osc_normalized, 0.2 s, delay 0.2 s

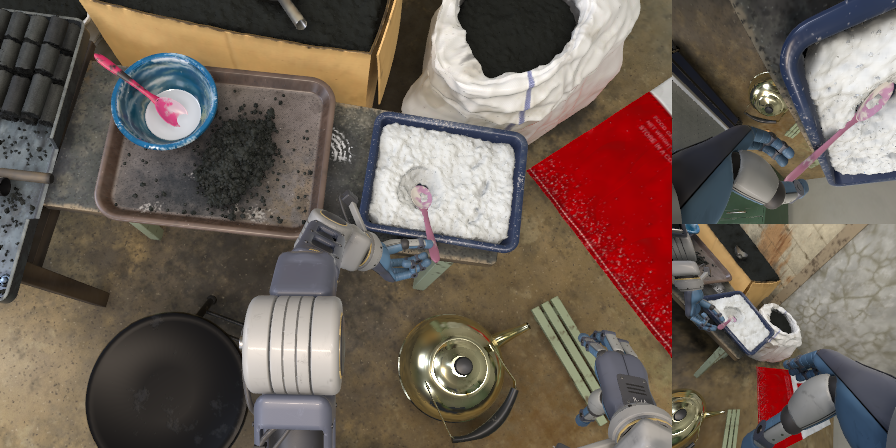R 565 -157 801, 0 0 -100, 100 0 0, 81, tips 13 -10 103, 18 89 104, 3 90 105, -11 90 102. L 746 37 557, 39 -91 -12, 43 6 90, 28, tips 13 -19 104, 20 -60 105, 5 -59 105, -9 -34 55. Camera 507 160 1553, 25 4 -97, 19 -98 1

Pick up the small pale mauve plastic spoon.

[0.000, 0.000, 0.000, 0.000, 0.000, 0.000, -1.00, 0.000, 0.000, 0.000, 0.000, 0.000, 0.000, 0.000, 0.000, 0.000, 0.000, 0.000, 0.000, 0.003, -0.014, 0.002, 0.000, 0.000, 0.000, 0.31, 0.000, 0.000, 0.000, 0.000, 0.000, 0.000, 0.000, 0.000, 0.000, 0.000, 0.000, 0.000]
